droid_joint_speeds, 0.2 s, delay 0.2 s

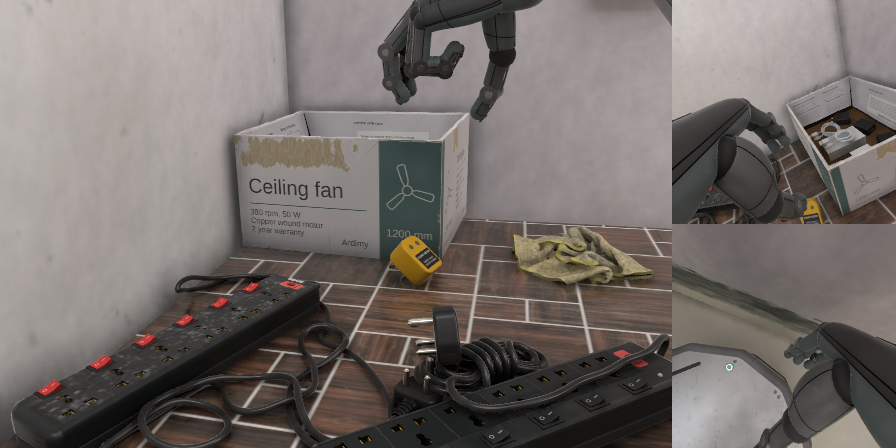R joints -34 6 78 29 -37 28, 101 -273 450, -17 60 -78, 58 -57 -57, 114, tips 18 -13 147, 25 124 148, 5 125 149, -15 125 145, -33 123 122. L joints 15 39 115 10 -81 58, 655 483 971, 35 -6 -93, -75 -62 -25, 66, tips 18 -14 148, 28 -97 149, 7 -98 149, -12 -48 78, -26 -47 71. Torso joints 782. Camera 108 922 1048, 84 -46 -30, -49 -87 -3

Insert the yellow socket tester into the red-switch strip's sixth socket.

[0.00, 0.00, 0.00, 0.00, 0.00, 0.00, 0.00, 0.000, 0.000, 0.000, 0.000, 0.000, 0.000, 0.000, 0.000, 0.000, 0.000, 0.000, 0.000, 0.000, 0.000, 0.000, -0.10, -0.38, 0.07, -0.71, -0.09, 0.45, 0.42, 0.000, 0.000, 0.000, 0.000, 0.000, 0.000, 0.000, -0.009, 0.000, 0.000, 0.000, 0.000, 0.000, 0.000, 0.000, 0.000]
